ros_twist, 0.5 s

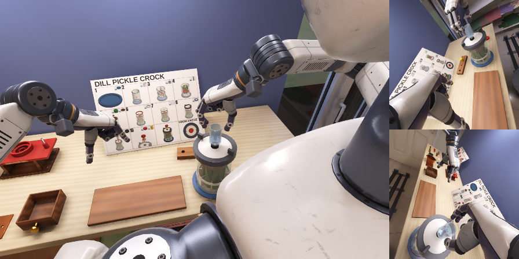R 410 -24 260, 1 2 -100, 67 74 2, 47, tips 15 16 124, 24 77 125, 6 78 125, -10 40 66, -22 39 59. L 486 265 217, 0 0 -100, -39 92 0, 69, tips 15 12 123, 15 -101 125, 7 -43 74, -10 -40 66, -22 -39 59. Base. Camera 2 203 621, 72 -29 -63, -39 -92 -2

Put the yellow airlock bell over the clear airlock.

right_twist: {linear: {x: 0.061, y: -0.016, z: 0.034}, angular: {x: -0.02, y: 0.00, z: 0.07}}
right_gripper: {position: 0.047}
right_thumb: {thumb_x: 0.000, thumb_y: 0.000, thumb_z: 0.000}
right_index: {index_x: 0.000, index_y: 0.000, index_z: 0.000}
right_middle: {middle_x: 0.000, middle_y: 0.000, middle_z: 0.000}
right_ring: {ring_x: 0.000, ring_y: 0.000, ring_z: 0.000}
right_little: {little_x: 0.000, little_y: 0.000, little_z: 0.000}
left_twist: {linear: {x: 0.000, y: 0.000, z: 0.000}, angular: {x: 0.00, y: 0.00, z: 0.00}}
left_gripper: {position: 0.070}
left_thumb: {thumb_x: 0.000, thumb_y: 0.000, thumb_z: 0.000}
left_index: {index_x: 0.000, index_y: 0.000, index_z: 0.000}
left_middle: {middle_x: 0.000, middle_y: 0.000, middle_z: 0.000}
left_ring: {ring_x: 0.000, ring_y: 0.000, ring_z: 0.000}
left_little: {little_x: 0.000, little_y: 0.000, little_z: 0.000}
cmd_vel: {linear: {x: 0.000, y: 0.000}, angular: {z: 0.000}}
